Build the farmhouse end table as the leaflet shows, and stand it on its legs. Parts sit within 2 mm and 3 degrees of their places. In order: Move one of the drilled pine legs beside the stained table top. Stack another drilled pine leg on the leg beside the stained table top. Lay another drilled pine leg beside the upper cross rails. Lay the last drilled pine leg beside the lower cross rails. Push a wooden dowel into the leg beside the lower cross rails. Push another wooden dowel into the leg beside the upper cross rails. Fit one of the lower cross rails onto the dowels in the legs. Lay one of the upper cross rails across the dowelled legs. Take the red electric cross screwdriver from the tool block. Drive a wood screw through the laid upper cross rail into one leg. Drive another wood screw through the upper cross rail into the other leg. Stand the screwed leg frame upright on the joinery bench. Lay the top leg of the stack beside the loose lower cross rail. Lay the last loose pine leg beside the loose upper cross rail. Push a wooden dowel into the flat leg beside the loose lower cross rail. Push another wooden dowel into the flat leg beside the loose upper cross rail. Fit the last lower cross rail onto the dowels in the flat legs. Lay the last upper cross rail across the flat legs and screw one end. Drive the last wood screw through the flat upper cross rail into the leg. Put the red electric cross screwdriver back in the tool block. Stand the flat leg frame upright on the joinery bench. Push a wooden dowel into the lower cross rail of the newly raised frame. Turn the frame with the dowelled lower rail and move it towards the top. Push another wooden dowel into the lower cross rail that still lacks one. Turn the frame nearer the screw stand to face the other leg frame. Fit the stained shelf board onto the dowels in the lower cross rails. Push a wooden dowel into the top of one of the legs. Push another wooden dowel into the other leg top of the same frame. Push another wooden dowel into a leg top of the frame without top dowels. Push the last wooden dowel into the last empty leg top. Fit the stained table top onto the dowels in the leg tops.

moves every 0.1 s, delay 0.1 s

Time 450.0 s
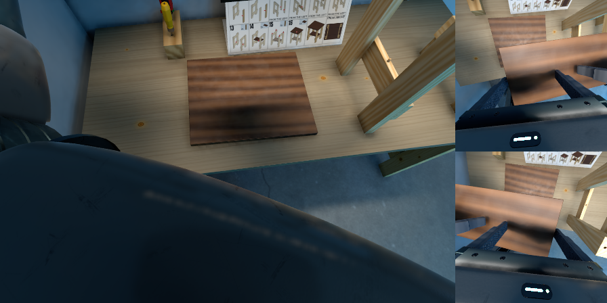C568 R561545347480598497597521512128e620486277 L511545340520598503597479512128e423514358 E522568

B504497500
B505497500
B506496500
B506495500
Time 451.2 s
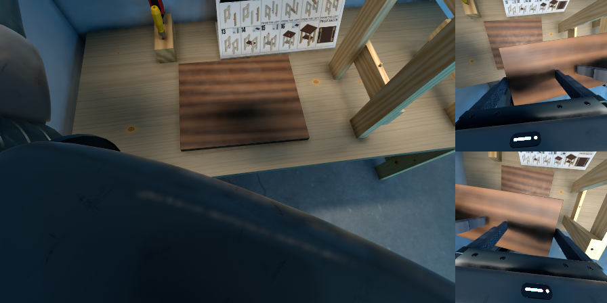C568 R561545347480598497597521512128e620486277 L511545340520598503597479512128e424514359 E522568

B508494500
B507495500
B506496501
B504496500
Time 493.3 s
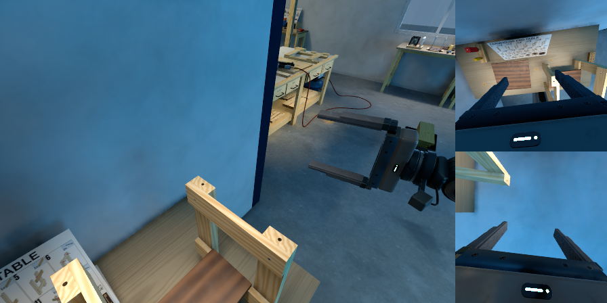C538 R551577357418508557493400504128e656524268 L374555295500600500566500575128e342520223 E482537

hold
hold
R501500500498501501500
R503500502496502503500
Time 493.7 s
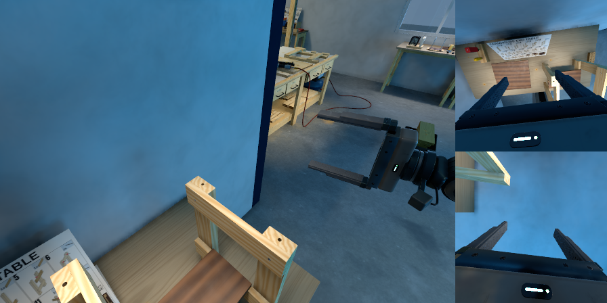C538 R551577357418508557493400504128e656524268 L374555295500600500566500575128e342520223 E482537

R505502505493503506500
R507503509491505508500
R509505512487506511500e503512504
R511507515484508513500e504514503
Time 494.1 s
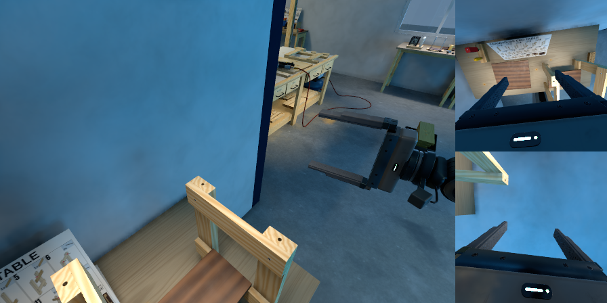C538 R553578359420508559499401512128e657525269 L374555295500600500566500575128e342520223 E482537

R514508517481509516500e504516503
R515510520479510518500e504517505
R517513522476511521500e504519506
R519517524473513524500e504522507
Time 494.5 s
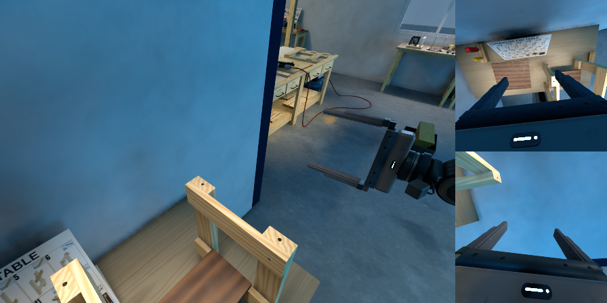C538 R557581365424507565518407531128e658530270 L374555295500600500566500575128e342520223 E482537

R520520526470514527500e504523508
R522524527468515530500e503524510
R523527528467516533500e503525511
R523531528465517536500e502526513
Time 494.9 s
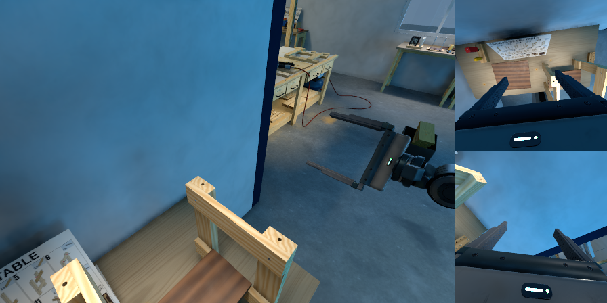C538 R563587373432508573548430553128e659537272 L374555295500600500566500575128e342520223 E482537

R523535528463518538500e501527514
R521540527461518541500e501530514
R520545526460519543500
R518548525459520546500
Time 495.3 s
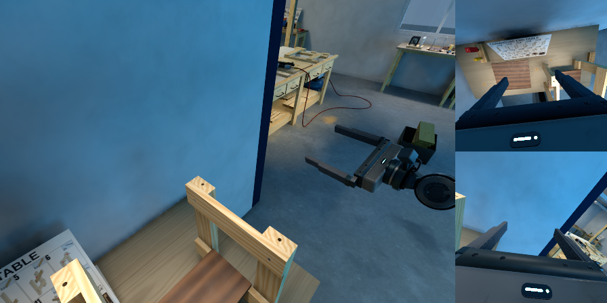C538 R570599382442513580578481559128e659546276 L374555295500600500566500575128e342520223 E482537

R517552523458522547500
R514556521458523549500
R510559518457525550500
R506562516457526551500
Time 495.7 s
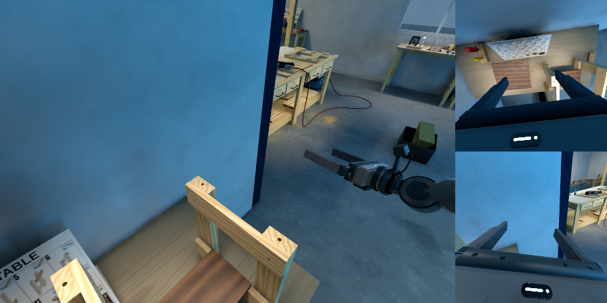C538 R575615390452523584582546534128e658555283 L374555295500600500566500575128e342520223 E482537

R503564513456528552500
R498565510456529553500
R494565507456531553500e488531527
R490565504456532552500e486528528
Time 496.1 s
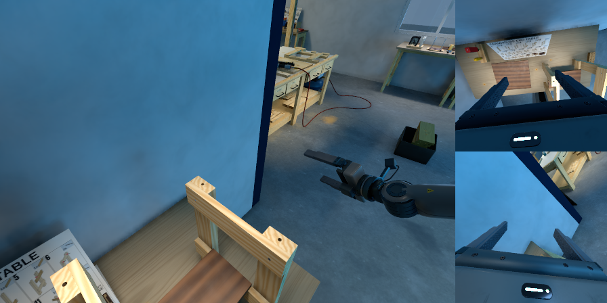C538 R576635394459538583545588481128e655565290 L374555295500600500566500575128e342520223 E482537

R485564501455534552500e484525530
R481564499454536552500e481524533
R478561496455538549500e479522534
R475557494456539546500e478519534
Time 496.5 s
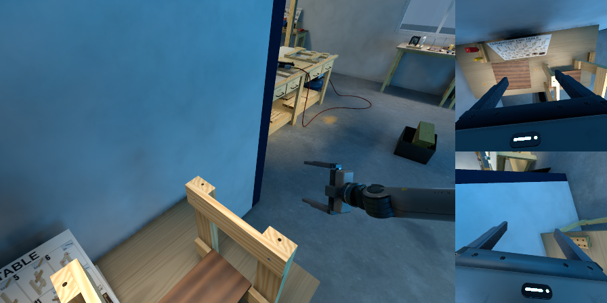C538 R571655395461554574481574436128e650573299 L374555294500600500566500575128e342520223 E482537

R473553492456540544500e476519534
R471549491457541542500e476516533
R469545490458542540500e474516533
R468541490458543537500e473513533
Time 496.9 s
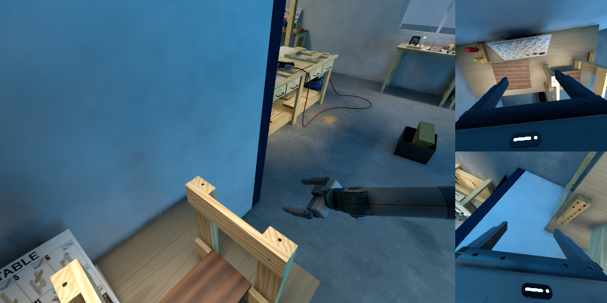C538 R563672393461568562427519434128e643578308 L374555294500600500566500575128e342520222 E482537

R467537490459543535500e472510533
R467532490460543532500e471508533
R468529490461543530500e471506532
R468524491462543527500e471505530
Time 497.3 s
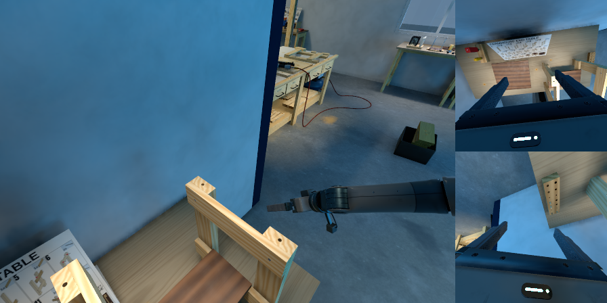C538 R553684390459577548409465477128e635581318 L374555294500600500566500575128e342520222 E482537

R469520492463543525500e470502530
R470517493465542522500e470500529
R472514495466541520500e470499528
R473511497468540518500e471498526
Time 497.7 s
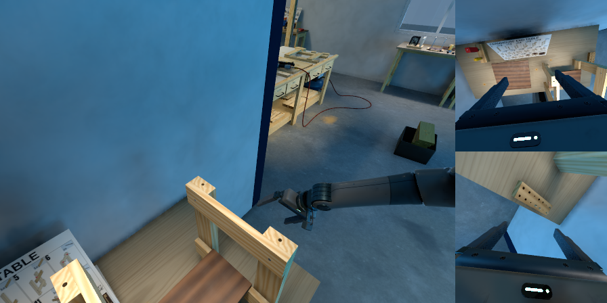C538 R543691388456583536425445536128e626582326 L374555294500600500566500575128e342520222 E482537

R474508498470539516500e471497525
R475506499472538514500e472496523
R477504500473536513500e472496522
R479502501475534511500e474494520
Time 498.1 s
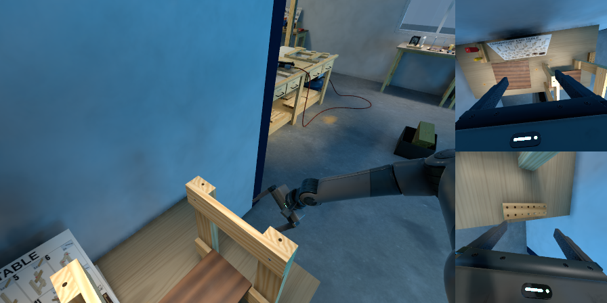C538 R535693388455585527459453578128e618581333 L374555294500600500566500575128e343520222 E482537

R481501502477532510500e474494519
R481499503479530509500e476494517
R483498504481528508500e478494515
R485497504483526507500e480496513
